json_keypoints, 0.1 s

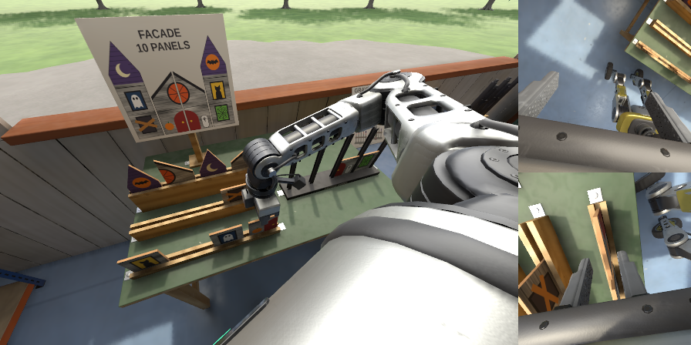R 292 -197 123, 0 0 -100, -95 32 0, 33. L 401 331 559, 0 0 -100, 0 -100 0, 110. Base. Head -37 47. Camera 104 -48 553, 55 -41 -73, -60 -80 0
{"right": {"points": [292.9, -197.2, 243.0, 317.4, -205.7, 122.9, 267.5, -188.9, 123.1]}, "left": {"points": [400.4, 330.9, 679.4, 400.6, 265.8, 559.5, 400.5, 395.8, 559.4]}, "base": [0.0, 0.0, 0.000], "head": [-0.643, 0.821]}

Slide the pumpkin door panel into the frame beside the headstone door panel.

{"right": {"points": [292.8, -197.4, 222.0, 317.4, -205.7, 101.9, 267.5, -189.0, 102.1]}, "left": {"points": [400.4, 330.8, 679.4, 400.7, 265.7, 559.5, 400.5, 395.7, 559.4]}}
